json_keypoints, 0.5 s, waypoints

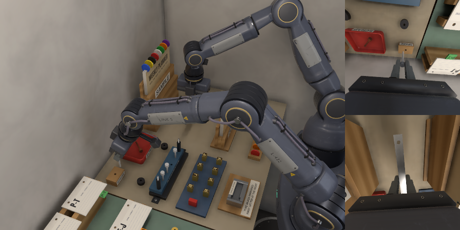R 529 -163 116, 0 0 -100, -100 6 0, 17. L 687 152 120, 39 -2 -92, 6 100 0, 12. Base. Camera 247 808 962, 27 -70 -66, -94 -33 -3
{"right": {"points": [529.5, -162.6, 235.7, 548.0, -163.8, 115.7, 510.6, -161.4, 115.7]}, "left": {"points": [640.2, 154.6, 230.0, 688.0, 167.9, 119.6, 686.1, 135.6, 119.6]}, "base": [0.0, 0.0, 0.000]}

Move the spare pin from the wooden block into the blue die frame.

{"right": {"points": [529.2, -162.6, 236.5, 539.3, -163.4, 116.5, 519.1, -162.1, 116.5]}, "left": {"points": [516.6, 86.3, 232.2, 564.0, 93.6, 121.7, 562.7, 73.3, 121.7]}, "base": [0.1, 0.0, 0.000]}
